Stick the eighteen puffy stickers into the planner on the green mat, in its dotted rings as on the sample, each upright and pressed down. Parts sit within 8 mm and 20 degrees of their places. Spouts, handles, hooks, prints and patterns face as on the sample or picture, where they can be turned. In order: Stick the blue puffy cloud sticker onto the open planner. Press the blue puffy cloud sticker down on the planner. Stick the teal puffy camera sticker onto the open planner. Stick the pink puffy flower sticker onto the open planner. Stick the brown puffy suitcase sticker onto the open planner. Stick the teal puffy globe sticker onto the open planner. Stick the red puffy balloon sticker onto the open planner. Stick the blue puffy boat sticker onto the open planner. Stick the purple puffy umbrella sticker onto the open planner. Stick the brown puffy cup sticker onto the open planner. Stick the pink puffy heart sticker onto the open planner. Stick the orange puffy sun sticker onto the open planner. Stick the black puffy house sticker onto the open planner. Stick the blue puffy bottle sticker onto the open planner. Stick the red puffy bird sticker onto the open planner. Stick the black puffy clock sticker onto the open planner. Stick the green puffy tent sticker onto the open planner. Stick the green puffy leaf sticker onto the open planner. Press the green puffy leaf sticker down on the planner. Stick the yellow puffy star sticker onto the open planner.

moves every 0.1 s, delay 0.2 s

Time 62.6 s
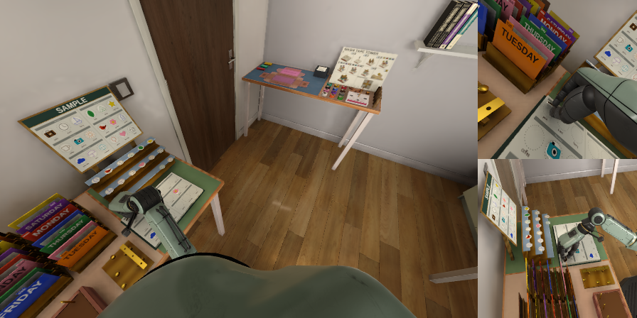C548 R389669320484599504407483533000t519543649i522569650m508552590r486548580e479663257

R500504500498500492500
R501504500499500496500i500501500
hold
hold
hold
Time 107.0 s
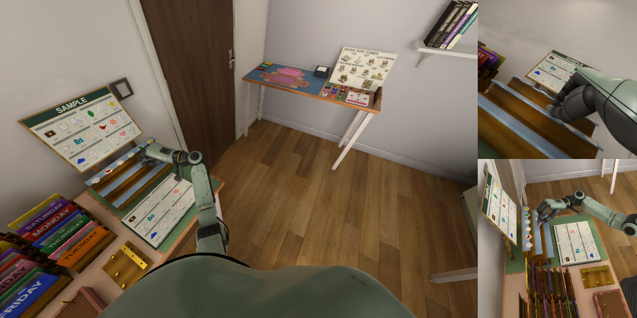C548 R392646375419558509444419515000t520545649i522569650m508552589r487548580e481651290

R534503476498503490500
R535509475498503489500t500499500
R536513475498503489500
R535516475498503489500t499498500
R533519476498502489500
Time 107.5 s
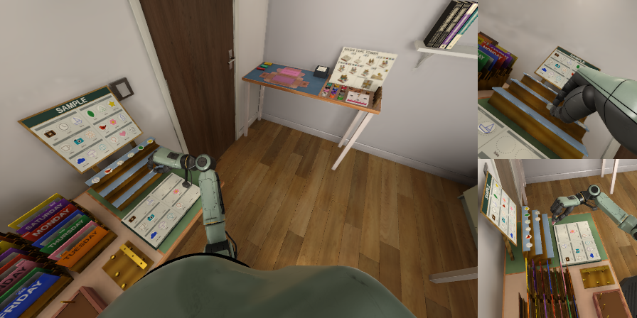C548 R410647363431572511431430521000t520546648i522569650m508552589r487548580e487658278

R532522476498502489500
R531524478497503489500t500499500
R528524480497503489500
R522520484498502491500
R515516489499501494500
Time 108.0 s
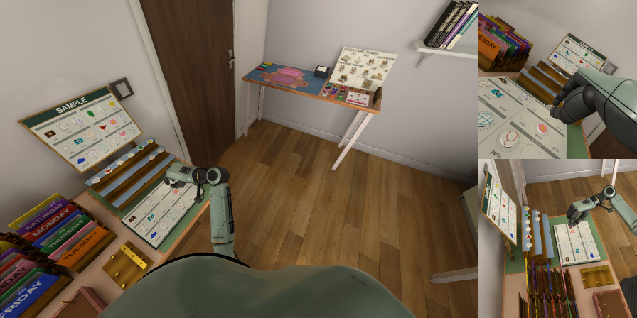C548 R429659350447584512421446528000t519544648i522569650m508552589r487548580e493663264

R508510494499500496500
Rt501500500
hold
hold
hold
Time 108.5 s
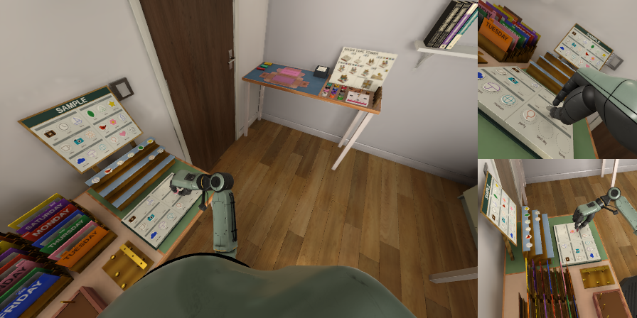C548 R435665346455588512417453530000t519543648i522569650m508552589r487548580e494665257

R506504498499498494500
R512508497497496487500
R514508498496497484500
R512507499496499484500
R510505500496500483500
R509504500496500483500t500500501
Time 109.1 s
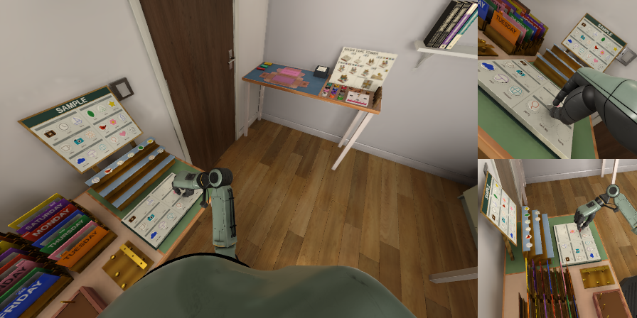C548 R439668345469595507410468529000t520543648i522569650m508552589r487548580e494664262

R505504500497500484500
R501504500497500486500
R500504500
R501504500499500497500
Rt499499500
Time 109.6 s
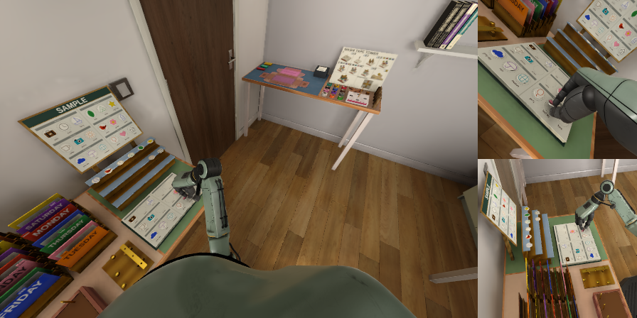C548 R444670345497600501405497530000t520544649i521569651m508552589r487548580e490661270

hold
hold
Rt500501499i500498499
hold
hold
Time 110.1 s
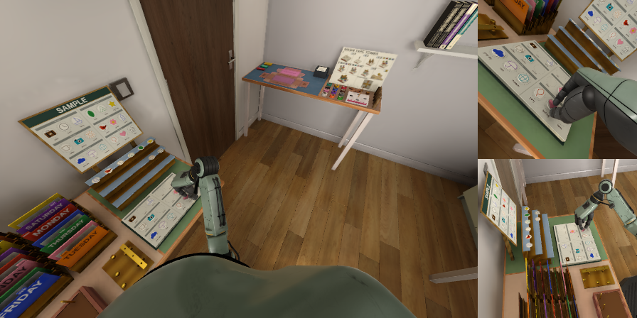C548 R444670345499600500405499530000t519542649i521570651m508552589r487548580e489661271

R502505499500500498500t500498500i500500499
R504504499499500497500t500495500i499504499
R505504499499500497500t500493500i499506499
R504504499499500498500i499505500
R504500498i499504500
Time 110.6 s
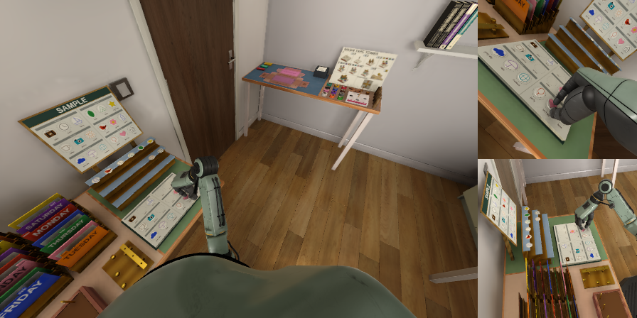C548 R445670345501600500405501530002t519541649i521572650m508552589r487548580e489661272

R505498498i499503501
R505498498i500501500
R505499498i500499500
R503502498
R501504499
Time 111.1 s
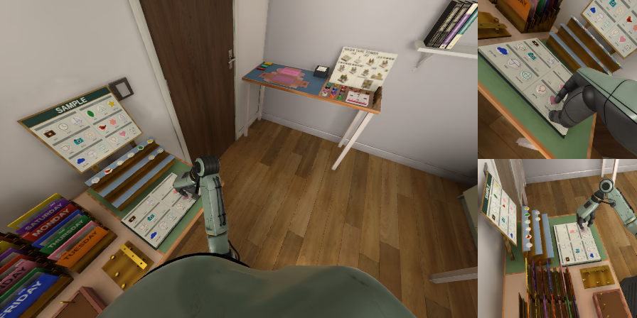C548 R447669343503600499405503530010t519536649i520578650m508552589r487548580e490661271

R500505500
R500506501i500500501
R501507500
hold
R501507500
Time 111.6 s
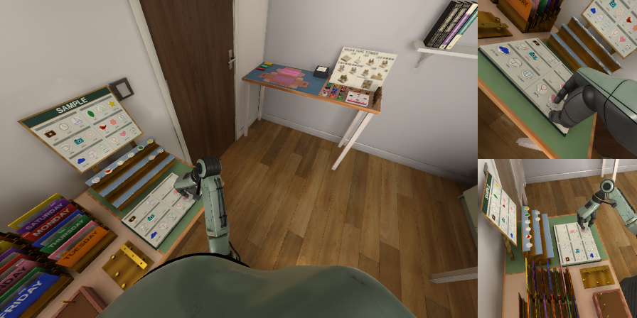C548 R448670344502600499405502530009t519536649i521575649m508552589r487548580e490661271

hold
R501505500t501502500i500500501
R501498500500499503500t500505500i500497500
R499490503501499508500i500496500
R491481510502499512500t500505500i501495500
R483477517502498515500t500501500i500499500r500500499
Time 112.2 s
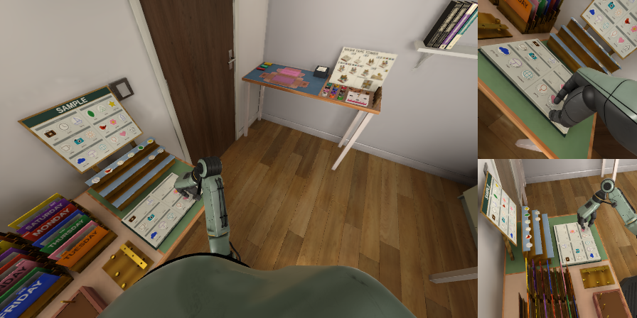C548 R448669343500600500404500529006t519538649i521574650m508552589r487548580e491661270

R477479523502498516500t500501500i500499500m500500499
R474483527503498517500t500502500i500499500m500500501r500501500
R473485528503499517500t500501500i500498500m500500499r500500499
R472487528503499518500t500501500i500499500m500500501r500500501
R471489528503499518500t500501500
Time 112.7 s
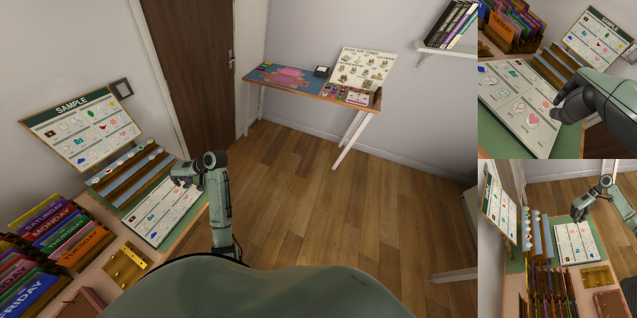C548 R437659353473596503407473525000t519542649i521570650m508552589r487548579e491658277

R471491529503499518500r500500501
R470493529504499518500
R470495529504499518500
R470496530503499518500
R470498529503499517500
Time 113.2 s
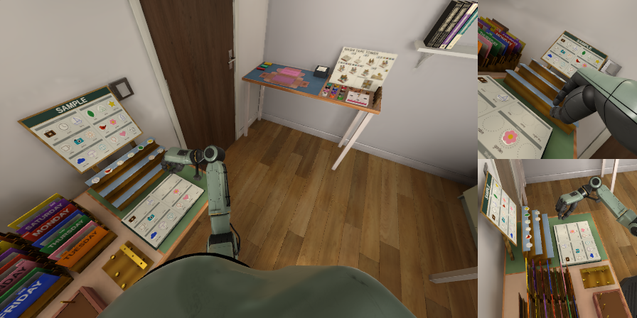C548 R420652369443582506421443521000t520544649i521569650m508552590r487548580e489654285

R472501527503499515500
R476504523503499513500
R480506519502500510500
R484508514502500507500
R491506508
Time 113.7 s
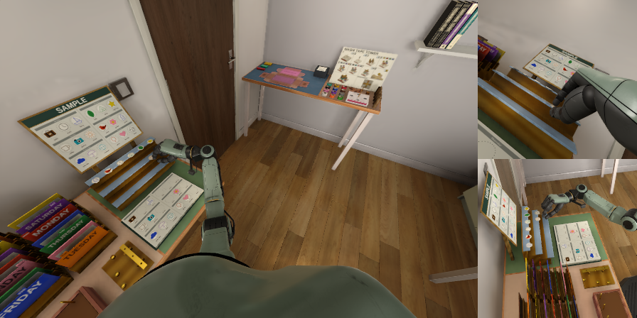C548 R404650384421561507440421515000t520544649i521569650m508552590r487548580e485647297

hold
R500499500500501500500
hold
hold
R498500500
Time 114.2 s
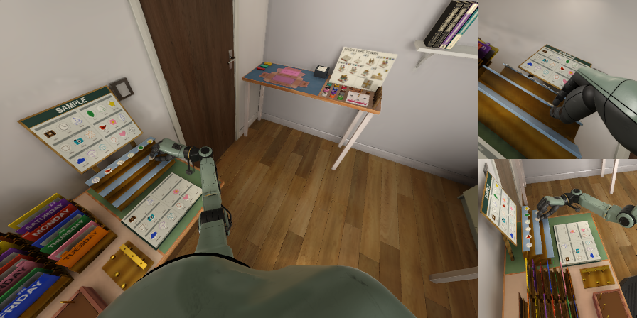C548 R399652389417556508445417514000t520544649i521569650m508552590r487548580e482644301

R496499500
R496496500
R497494500
R498494500
R498495500
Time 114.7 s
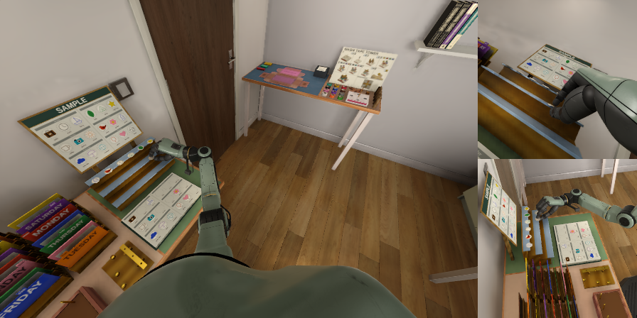C548 R398652389418556508445417514000t519543649i521569650m508552590r487548580e482644301

R499493499
R500490498
R503487493500500498500t501505499
R507486485499501496500t501507498
R509491475499502494500t500504499
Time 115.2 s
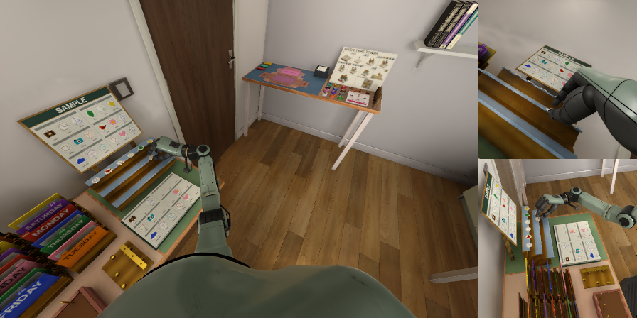C549 R398648388418556508445418515003t518539650i521569650m508552590r487548580e482644300

R508496467499502493500
R507502461498502491500
R506507457498503490500
R506511454498503490500t500499500
R505515454498503490500
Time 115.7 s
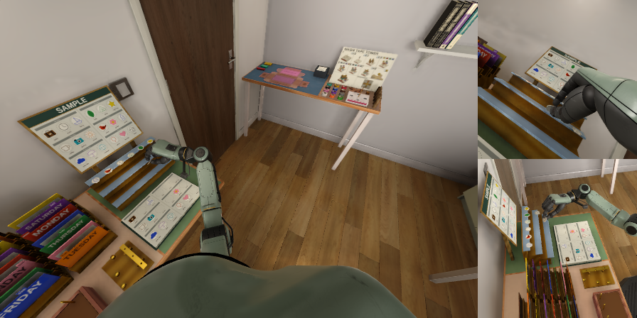C548 R402645374426566510436425518000t520546648i521569650m508552590r487548580e484653287

R504518455498502489500t500498500
R503520456498502489500
R503521458498503490500
R503522460498503490500t500499501
R503521466498502491500
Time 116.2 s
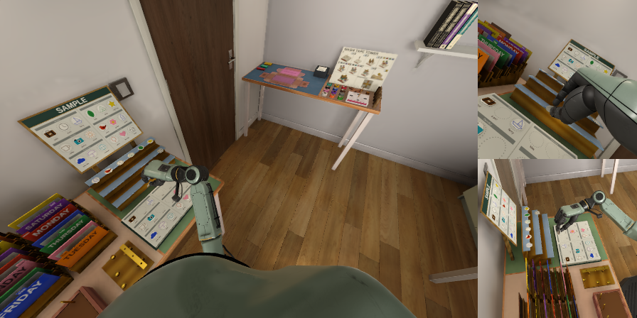C548 R405654349441580512424441525000t520544648i521569650m508552590r487548580e487662265

R502518475498501493500
R501511486499501496500
R500504494499500498500
R500501499
hold
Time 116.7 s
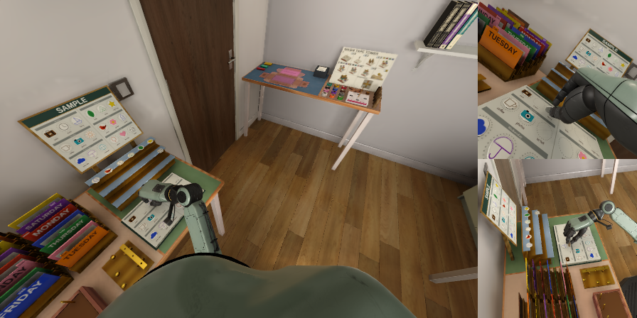C548 R407664333454588512417453530000t519543649i521569650m508552590r487548580e491666250

hold
R501500500500500499500t500500499
R506504499499500494500
R512508499497500488500
R514508499496500485500
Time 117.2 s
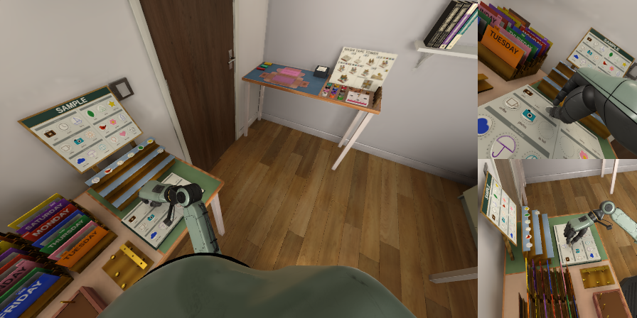C548 R407665332455589511417454530000t520544649i521569650m508552590r487548580e491665251

R512506499496500484500
R510505499496500483500
R509504499495500482500
R505504500496500484500t499500501
R501504500497500487500i500498499m500500499r500500499
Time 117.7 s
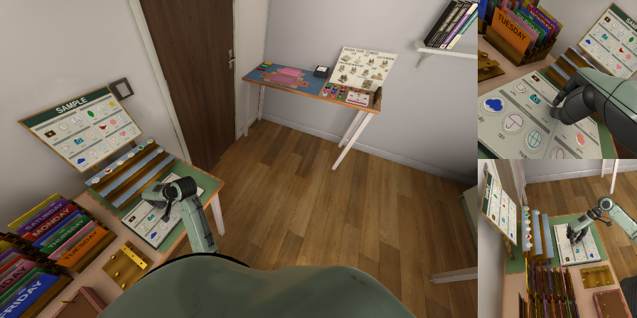C548 R415669332480598505408480533000t520543648i521569650m508552590r487548580e487664257

R500503500498500492500t500499500i500499500m500500498r500500498
hold
Rt500501500i500497500
Rm500500499
R501505500499500499500
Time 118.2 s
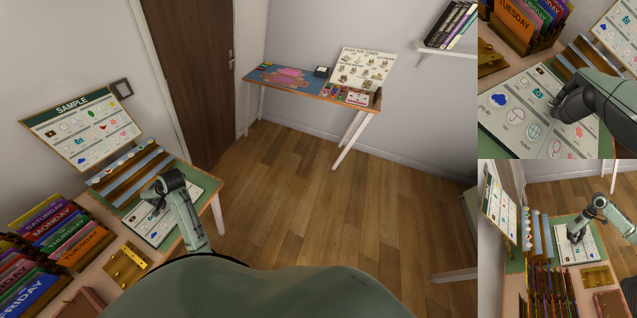C548 R417670332499600501406499533000t519544648i521569650m508552588r487548578e482662264

R502505499499500498500t500499499i500500499
R504505499499500497500t501495499i500504499m500500501r500500501
R504505499499500497500t500493500i499506499m500500502
R504504499499499497500
R505501498i499503500r500500501
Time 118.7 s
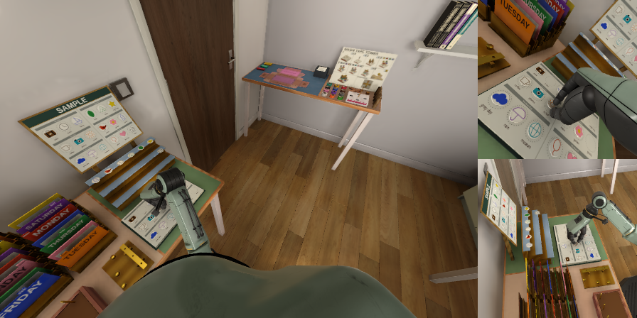C548 R417670331500600500406500533001t519542648i521572650m508553588r487548578e481662265

R505498498i500502500
R506498497i500501500
R505499496i500501500
R503502498i500499500
R501504500
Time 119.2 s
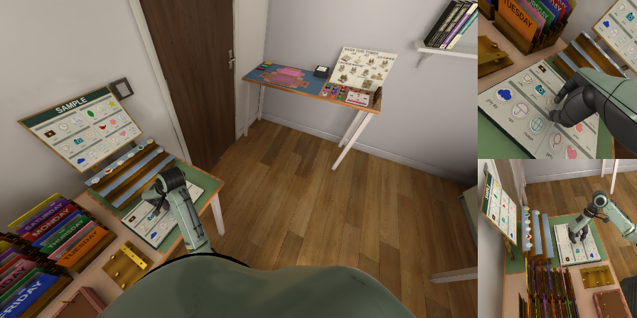C548 R420669330503600499406503533009t519536649i521577650m508553590r487548580e482662265

R500506500
R500507500
hold
hold
R501498500501502503500t501503500
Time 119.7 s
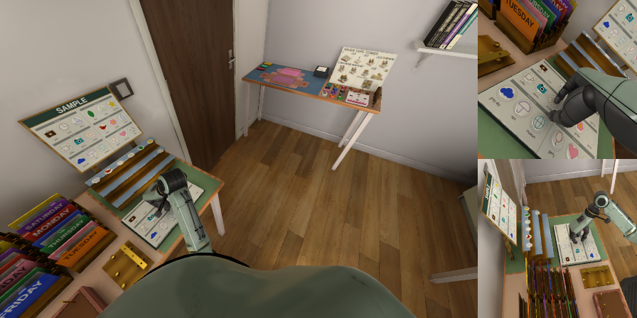C548 R420670330502600500405502533009t519536649i521575650m508553590r487548580e482662264

R501489503503503508500t500505500i500498501
R499479517504503512500i500497501
R497474532505503514500t500503500i501495500
R496477544506504515500t500502499i500498499m500500499r500500499
R496481549506504516500t500501500i500498500m499500500r500500501
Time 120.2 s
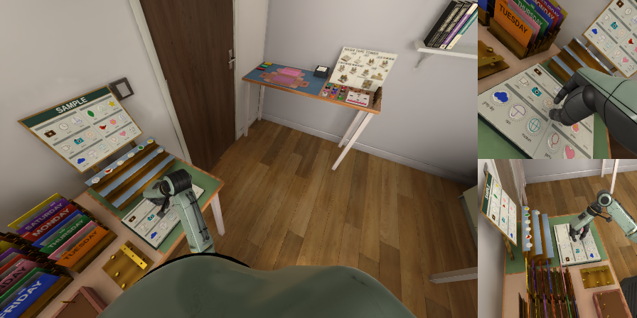C548 R420665333491600503407491536004t519540649i521574651m508553590r487548580e484663263

R496483551506504516500m500500501r500500501
R496486551507504516500m500500501r500500501
R495489551507505517500
R494491552507505517500r500500499
R493493553507505516500
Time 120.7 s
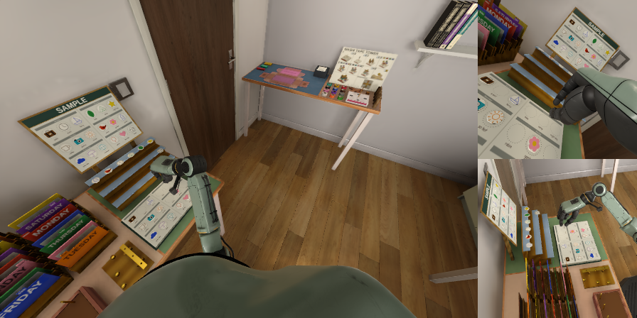C548 R416654360464592515417461539001t519542649i521571651m508553590r487548580e485659274

R491496552507504516500
R489499546506504515500
R488502539505504513500
R488506529504503510500
R489508520503503506500
